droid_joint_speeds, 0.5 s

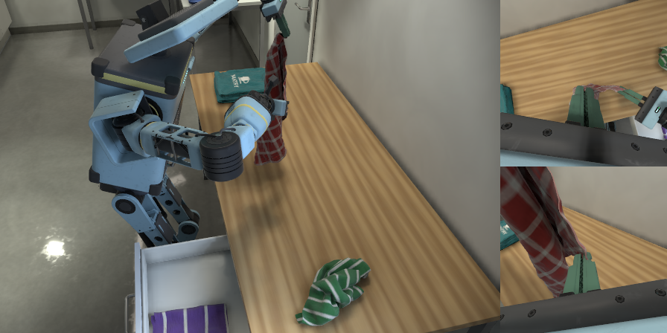R joints 120 40 -102 125 46 -31 51, 459 14 1155, 48 75 -45, 87 -47 13, 2. L joints 144 30 -85 93 -77 103 -129, 461 138 1363, 43 2 -90, -21 -97 -12, 3. Torso joints 487. Base. Camera 389 -1203 1893, -3 77 -64, 100 4 0

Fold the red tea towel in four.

[0.73, -0.02, -0.36, -0.09, 1.40, -0.15, -1.08, 1.00, -0.02, 0.03, -0.04, 0.07, 0.09, 0.00, 0.62, 0.97, 0.001, 0.000, 0.000, 0.000]
